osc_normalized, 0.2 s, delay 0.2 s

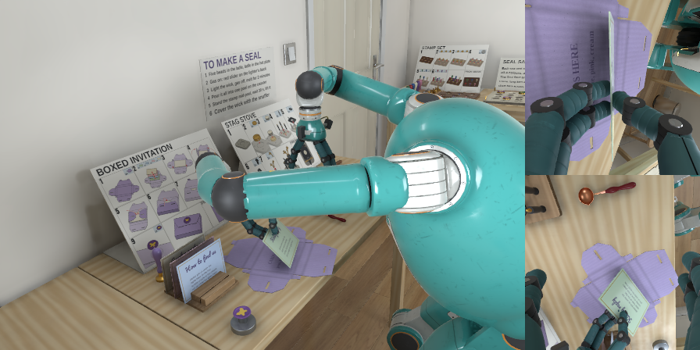R 370 -63 190, 0 1 -100, -91 41 0, 126, tips 0 -75 146, 12 74 147, -12 74 147. L 433 100 76, -66 -6 -75, -75 -6 66, 0, tips 0 7 146, 12 -8 146, -12 -6 147. Base. Camera 65 953 607, 38 -85 -37, -92 -38 -7

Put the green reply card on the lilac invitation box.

[0.000, 0.000, 0.000, 0.000, 0.000, 0.000, -1.00, 0.000, 0.000, 0.000, 0.000, 0.000, 0.000, 0.000, 0.000, 0.000, 0.018, -0.003, -0.028, 0.000, 0.000, 0.000, 1.00, 0.000, 0.000, 0.000, 0.000, 0.000, 0.000, 0.000, 0.000, 0.000, 0.000, 0.000, 0.000]
